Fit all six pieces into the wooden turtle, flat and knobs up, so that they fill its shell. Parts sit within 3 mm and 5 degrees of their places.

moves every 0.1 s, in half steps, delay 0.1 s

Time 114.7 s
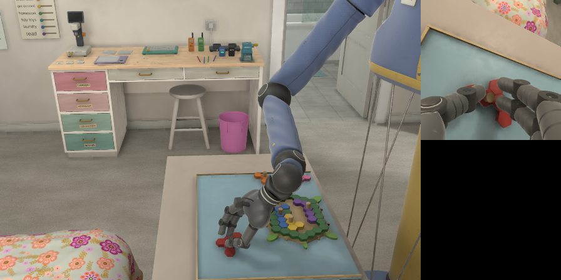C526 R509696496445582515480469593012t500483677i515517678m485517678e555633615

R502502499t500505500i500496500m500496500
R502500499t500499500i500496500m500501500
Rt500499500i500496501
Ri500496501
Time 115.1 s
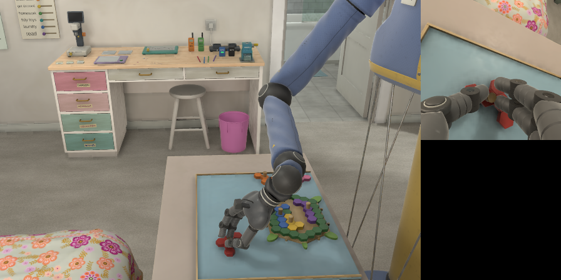C526 R509697496445582515480469593008t500485677i515513678m485517678e555634614

Ri500495500m500499500
Rt500502499i500499499
Rt500504499i500499499m500497499
Rt500503499
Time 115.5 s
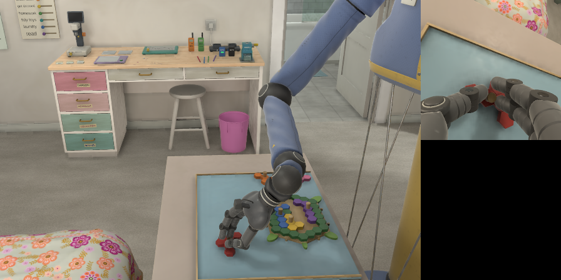C526 R509697496445582515480469593005t500486676i515509678m485517678e555634615

R502496499t500503499m500497499
R502482499
R504464499500498500500m500497499
R510446503502488501500
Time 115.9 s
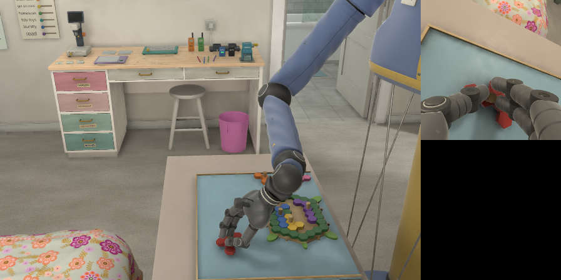C526 R509692496444582514478469593005t500486676i515509678m485517678e554633615

R518438510502476501500i500499499
R527450514502460501500
R536472519502448501500t500503499m500496499
R544488521502440501500i500499500
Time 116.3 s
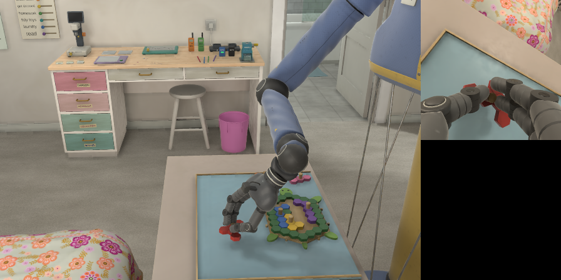C526 R514684499442582501456468584004t500486676i515508677m485517678e555632627

R546494522501438502500t500504499m500495499
R546498522501436502500i500498499m500495498
R544500521501436502500t500504498m500494498e602536597
R544502521502436501500e606534584
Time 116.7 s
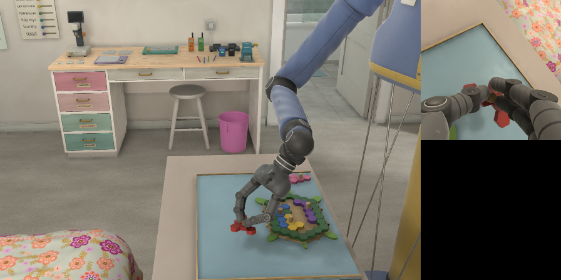C526 R523684502447581477424466555002t500487676i515507676m485516678e570637647

R540498520499438502500t500504498i500499500e593524567
R539500522500436500500e577516558
R541502523500436500500e540498554
R541500523501436502500e497476553
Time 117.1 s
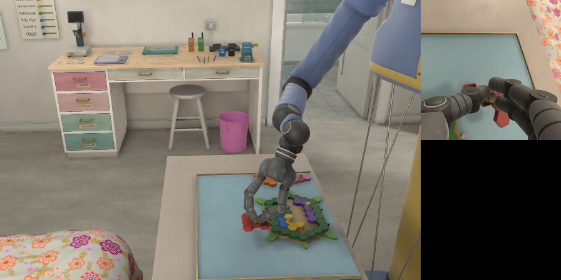C526 R531683506461581456408464516002t500487676i515506676m485516678e583639659

R541502523502436501500e468462551
R541500523500434500500e453454546
R540500520500434500500e449452539
R540500520500434500500
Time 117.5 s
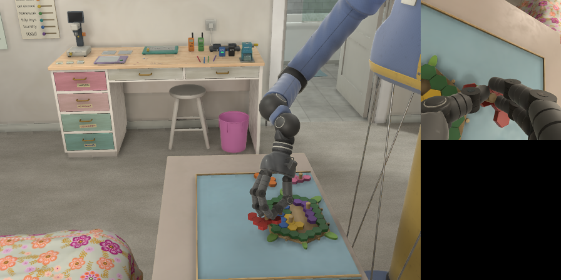C526 R540684511483580443412462473002t500487676i515506676m485516678e577631669

R540498518500436500500
R540498518500436500500
R539500518500434500500
R537498517500434500500
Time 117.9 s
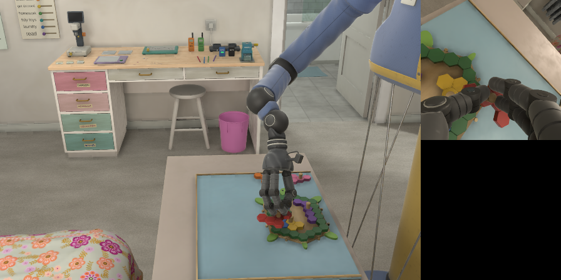C526 R550684515509580441433460437002t500487676i515506676m485516678e567624671

R537498517500436500500
R537498515500434500500
R540500514500434500500
R540502514500434500500
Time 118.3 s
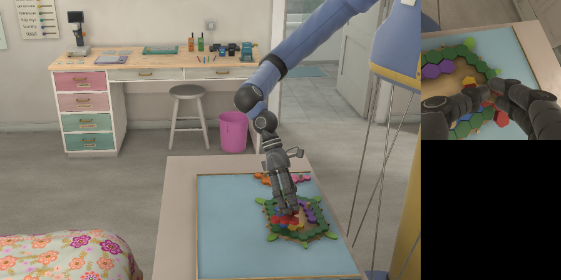C526 R559684519536580452474459413002t500487676i515506676m485516678e556619665

R540506514500436500500
R538514513498436499500
R536520511498440499500e435468437
R531524509500452500500e429454445
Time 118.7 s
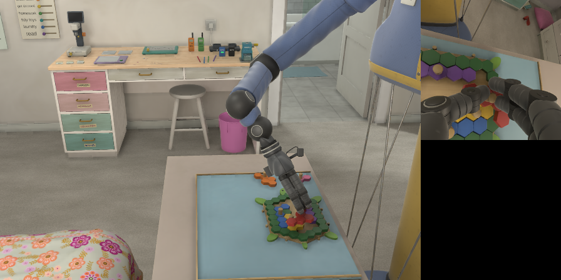C526 R567687522552579467509457410002t500487676i515506676m485516678e546616654

R519522506501464502500e438454456
R511516503502478501500e459468471
R506508500e473476486
Re486486498
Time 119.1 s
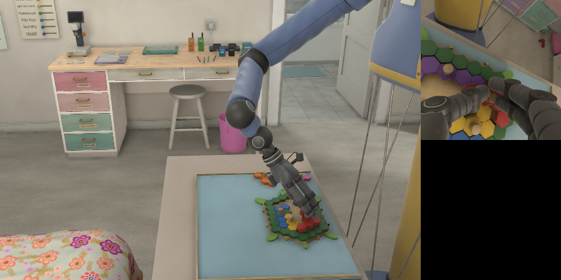C526 R570691523556579478525458413002t500487676i515506676m485516678e537609648

Rt500504499m500493497
hold
hold
hold
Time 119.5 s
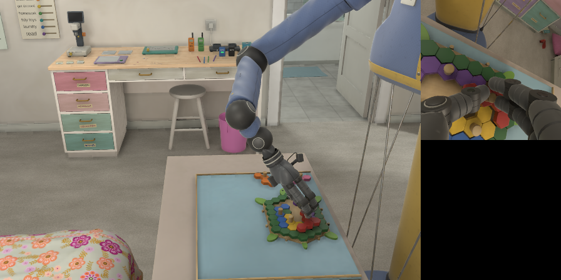C526 R570691523556579478525458413002t500487676i515506676m485516678e536608647

R502498501498498501500e496490507
R501500502495496503500e490482512
R499500504495496503500e486478512
R501502504496498501500e487480509
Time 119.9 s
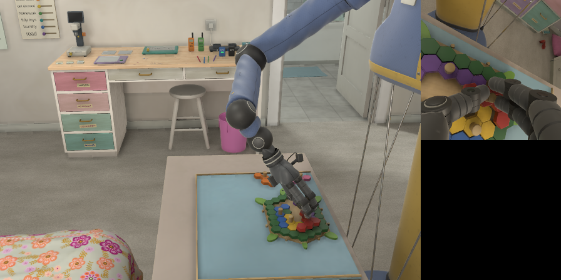C526 R570691524556580477527456414002t500487676i515506676m485516678e534606649

R499502502e488482507
R502504501e487482502
R502506499e486484498
R502508501e488484498
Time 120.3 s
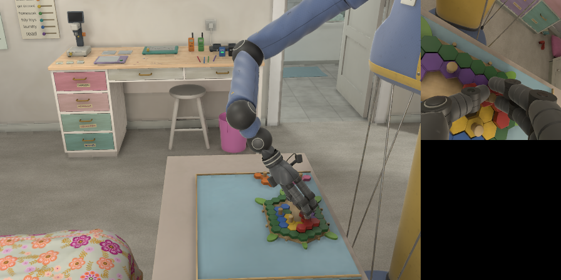C526 R569692524556579476527455415002t500487676i515506676m485516678e531602649

R502510501
R502508501
R502506499
R503506497
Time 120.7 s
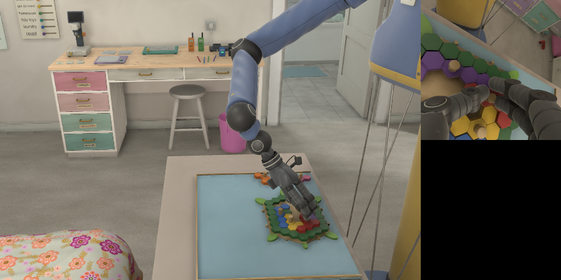C526 R569694524556579476527455415002t500487676i515506676m485516677e531601649

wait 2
R503500497
R502498499
R502500501499498502500
hold
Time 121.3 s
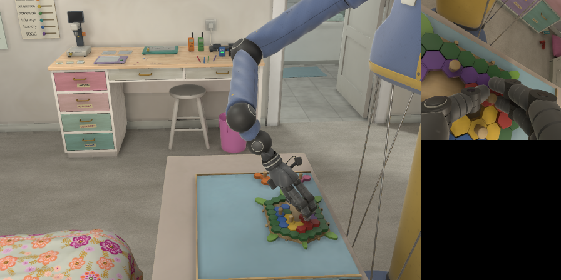C526 R569694524556580476528455415001t500487676i515506676m485516678e531601649

R502504499501498502500
R506506495503500503500
R506508493505500504500
R507510492505500504500
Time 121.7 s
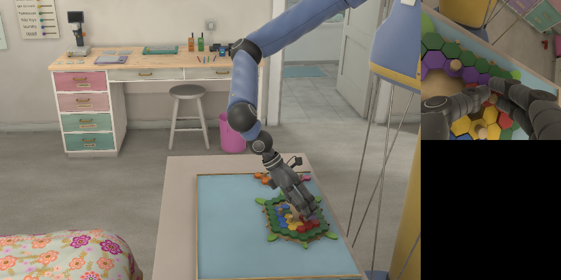C526 R569695525555581478529457414001t500488675i515506676m485517678e530601647

R507508492503500503500t500504499m500494499
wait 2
R506504493
R506502495
R505502497
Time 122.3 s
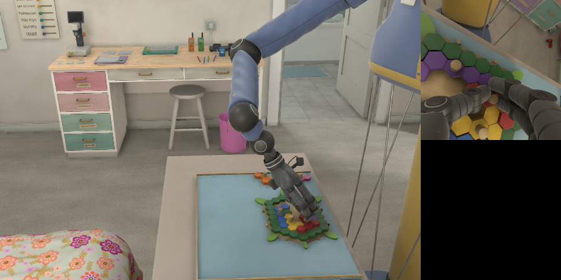C526 R569695525554582480530459413000t500489675i515506676m485517679e530601646

R505504497500500500500
R507506496502500501500
R509508492503500503500
R509510490505500504500e492498479
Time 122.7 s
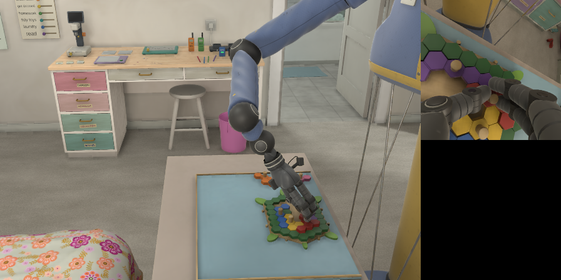C526 R570695524553583481530461413000t500489675i515506676m485518678e529601645

R509510490508500502500e485492475
R509510490506500502500e489494480
hold
hold
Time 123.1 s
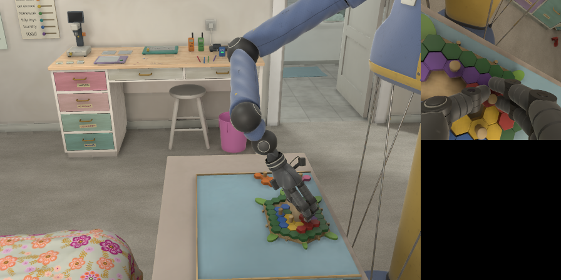C526 R570695524552584483531464412001t500488676i515506676m485517678e527599643

hold
R508502494e495496494
R508492494504500501500e486484490
R506486493506500502500e479476481
R506482493507500504500e477474479
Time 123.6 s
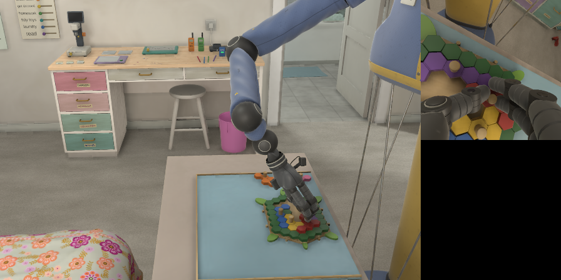C526 R570694523551585484531465412001t500488676i515506676m485517679e524596640

R505488497507500504500e483480480
R504492499505500504500t500501499i500502501m500496498
Rt500501500
hold
